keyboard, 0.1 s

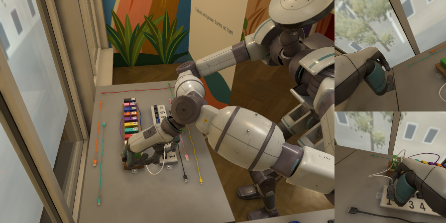R -12 824 768, -6 92 -38, -100 -6 1, 0, tips 23 46 134, 28 67 137, 9 56 78. L -81 641 541, -11 99 -7, 95 12 27, 6, tips 24 -39 134, 26 -77 135, 9 -55 93. Base. Camera 880, 0 61 79, 100 0 0

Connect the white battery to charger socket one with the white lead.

L> x1
